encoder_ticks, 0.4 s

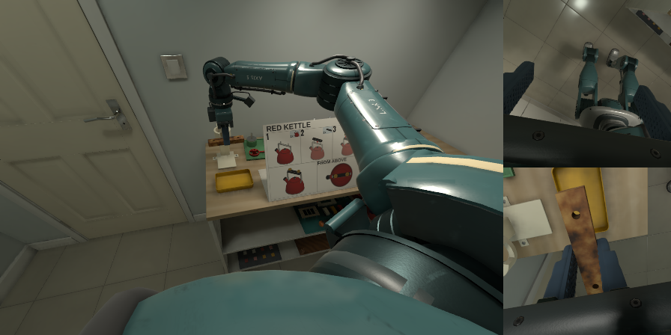R joints 101 39 -101 76 -81 89 -33, 555 -253 239, 0 0 -100, -93 37 0, 23. L joints -24 138 61 98 137 -104 49, 357 215 499, 0 0 -100, 0 -100 0, 110. Torso joints 431. Base. Head -34 43. Camera 98 -47 564, 60 -41 -68, -57 -82 0
3198,2496,903,2909,1126,3055,1672,23,1771,3614,2741,3166,3610,869,2609,110,431,0,0,2048,1656,2537

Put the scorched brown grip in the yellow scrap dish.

3095,2502,856,2913,1079,2921,1678,15,1771,3614,2741,3167,3610,870,2609,110,432,0,0,2048,1657,2537
